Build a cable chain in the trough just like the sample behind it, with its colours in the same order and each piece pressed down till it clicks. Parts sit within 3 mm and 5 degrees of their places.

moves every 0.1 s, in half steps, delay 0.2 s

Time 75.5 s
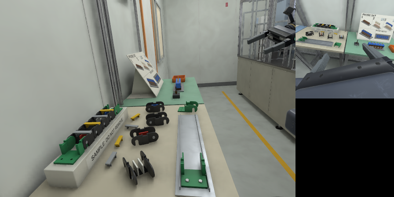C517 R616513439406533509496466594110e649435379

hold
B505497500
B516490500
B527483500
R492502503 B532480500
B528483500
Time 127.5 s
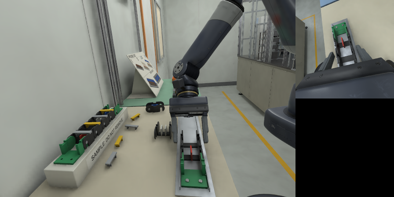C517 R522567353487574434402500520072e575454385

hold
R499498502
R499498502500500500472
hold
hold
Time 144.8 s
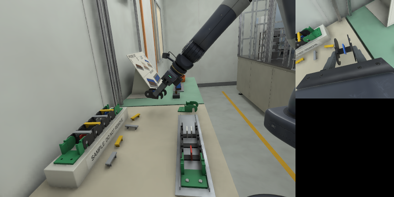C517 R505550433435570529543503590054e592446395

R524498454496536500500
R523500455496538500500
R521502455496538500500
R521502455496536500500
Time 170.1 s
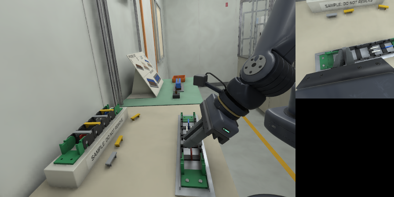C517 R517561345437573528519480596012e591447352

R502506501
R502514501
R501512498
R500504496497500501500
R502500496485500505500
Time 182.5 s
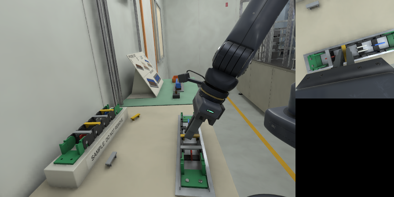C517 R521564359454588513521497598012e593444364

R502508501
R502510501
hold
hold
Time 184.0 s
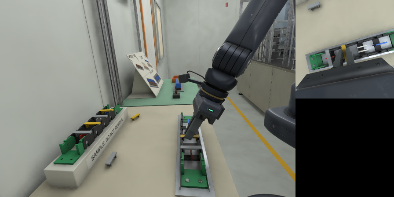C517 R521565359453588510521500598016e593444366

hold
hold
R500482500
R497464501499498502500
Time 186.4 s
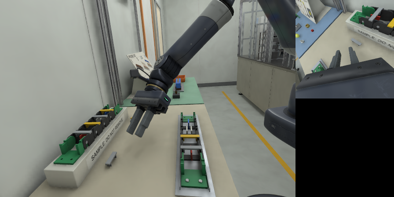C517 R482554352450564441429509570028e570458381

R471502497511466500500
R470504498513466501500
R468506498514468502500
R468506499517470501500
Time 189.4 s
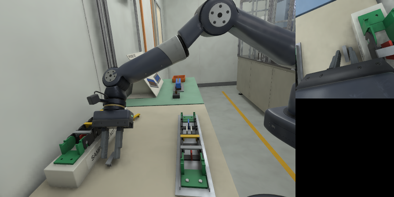C517 R465569349488581443402500520028e548487380

hold
R502498501499500502472
hold
R502498501500500500500
hold
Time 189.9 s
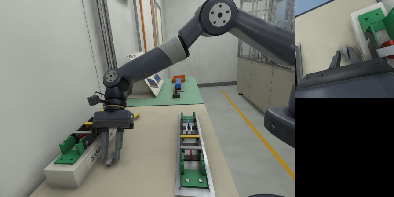C517 R465569349487581443402500521027e548486380

hold
hold
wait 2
R504472502497506503500
R506448502494512504500
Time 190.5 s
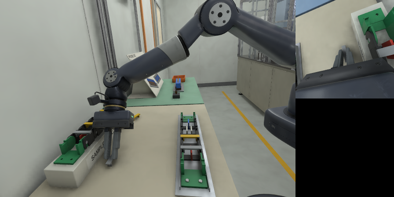C517 R465569349487581443402500521012e548487380

R515438506491522505500
R525446508489530506500
R534456512490536504500
R539468516490536502500
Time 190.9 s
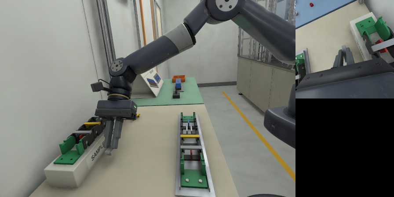C517 R467560350478577441406498533012e553478380

R541480517491536501500
R541486517494536500500
R542492518496538500500
R542496518496538498500
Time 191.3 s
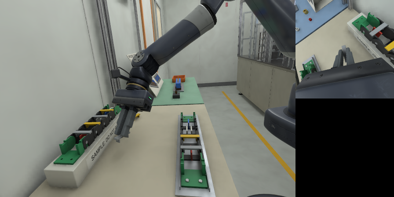C517 R475554352460572443418500557012e564463381

R542498518498538499500
R542498520500538500500
R542498520503536499500
R543498520505536498500
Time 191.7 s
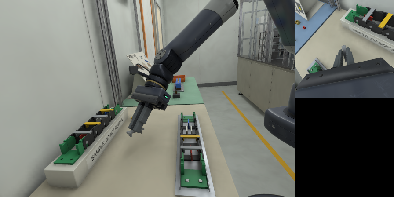C517 R484553356445571455438502578012e574454380

R545500521507538499500
R547500522507538499500
R551500524510538498500
R553500524510536498500
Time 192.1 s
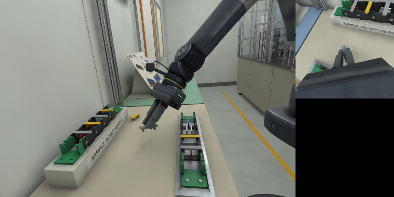C517 R493553360436572474462499593012e583448376

R555500525512536498500
R558502527512536497500
R563504526514536493500
R566506528513534490500
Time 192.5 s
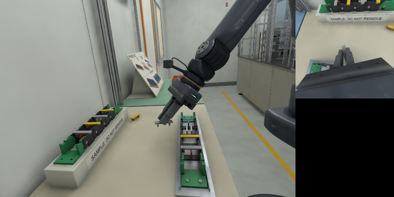C517 R505553365433574498489493599012e592443373

R565510527513530490500
R559512525513526490500
R542516518511520489500
R528518512508514492500
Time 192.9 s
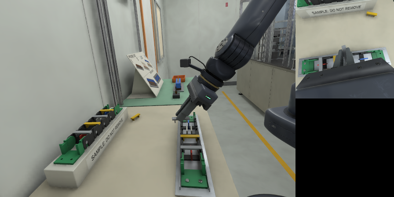C517 R518555371440577520512484598012e599441370

R513512505504506495500
R504504502
hold
hold
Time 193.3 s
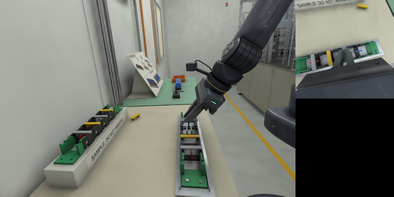C517 R524558373446579529519479596012e599441368

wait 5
R499500502
R499502502
hold
hold
hold
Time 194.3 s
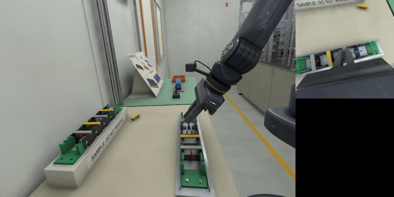C517 R523558373446579528519479596012e598441368

R502508501497500501500
R502516501
R502516501
R502512501
hold
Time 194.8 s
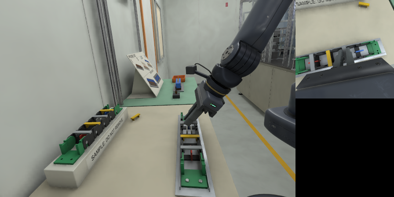C517 R523560373445579527519480596012e596442367

R501502503
hold
hold
R500506500
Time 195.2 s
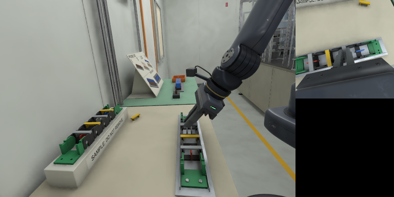C517 R523562373445579527519480596012e595443367

R500512500
R500510496
R500504496497500501500
R499504497486500503500
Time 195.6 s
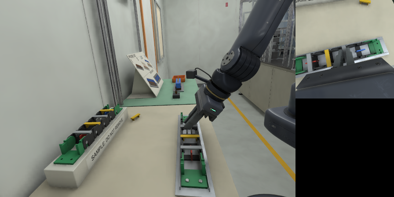C517 R523563372445579528520480596012e593443367

R498504499472500505500
R498502499469500506500
R500504500476500505500
R500508500
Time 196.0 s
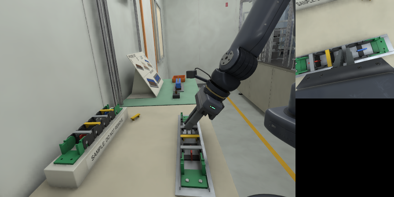C517 R523564372443580518520493598012e594443369

R500512500496500500500
R500514500
R500516500
hold
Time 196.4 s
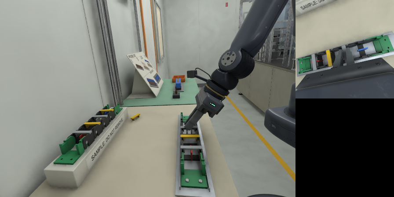C517 R523564372441580511520501598012e594442371

hold
hold
R498508499
R498502499500500496512
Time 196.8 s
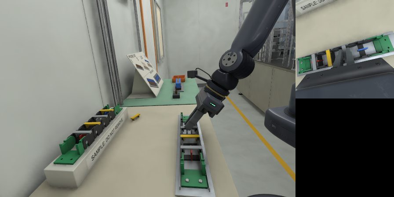C517 R523564372440580511520501598012e594443371

R498500499
R498498499
hold
hold
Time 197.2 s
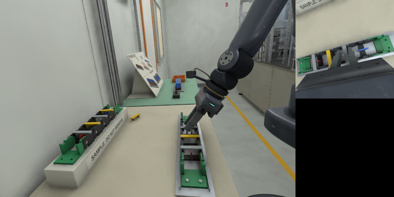C517 R523564372442581511520501598024e594443371

hold
hold
hold
R503500503
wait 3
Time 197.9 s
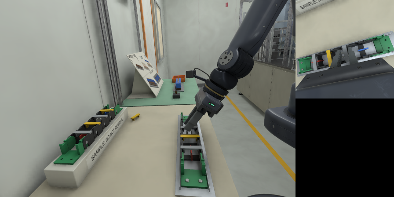C517 R523564372442581511520501598024e594442371

R500482500
R497464503499498502500
R481460518496496505500
R461466536492490508500
